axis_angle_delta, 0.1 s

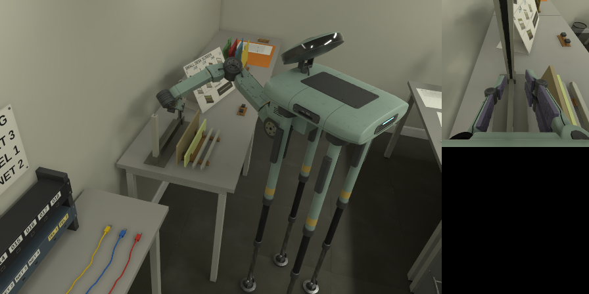R 752 194 165, 44 -65 -62, -83 -56 0, 38. Base. Camera -634 1243 1188, 57 -57 -59, -67 -74 8

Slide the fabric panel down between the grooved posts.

position: -2.7 0.8 0.8; rotation: 0.83 0.56 0.00 10.1; gripper: 3.2
base: 0.0 0.0 0.0
